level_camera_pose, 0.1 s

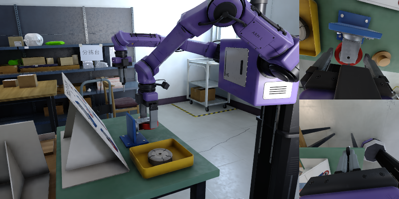R -149 204 1138, 0 100 0, 84 0 55, 9. L -16 312 803, 0 100 0, -38 -1 92, 94. Camera 385, -1 27 96, 100 3 0
R463551535500600500584500555009 L496578451500600500462499592094

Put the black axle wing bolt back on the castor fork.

R468551522500600500583500555001 L497567449
